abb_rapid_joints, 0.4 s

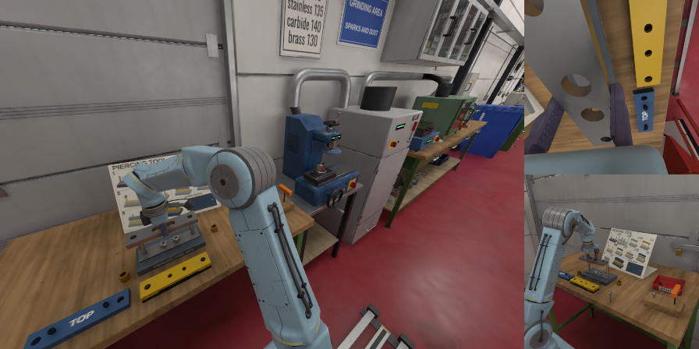R joints 3 25 31 92 -36 80 -80, 533 167 151, 0 0 -100, -100 1 0, 54. Torso joints 450. Base. Camera 16 134 585, 73 -49 -48, -56 -83 0
MoveAbsJ [2.6,25.0,31.3,91.8,-36.4,79.5,-80.4], vmax, fine, tool0;
g_MoveTo 53.6;
Set_torso [449.9];
Set_base [0.0,0.0,0.0];

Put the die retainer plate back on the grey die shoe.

MoveAbsJ [1.2,29.7,29.9,83.4,-39.5,83.5,-83.0], vmax, fine, tool0;
g_MoveTo 43.9;
